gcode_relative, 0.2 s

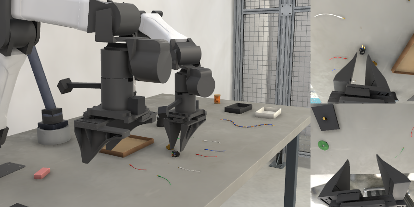R 399 -296 115, -5 0 -100, -5 100 0, 75. L 411 33 26, -1 1 -100, -99 15 1, 28. Camera 811 -825 340, -46 86 -20, 88 47 -2

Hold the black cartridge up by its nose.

T2 G91 G1 X0.9 Y0.8 Z-8.6
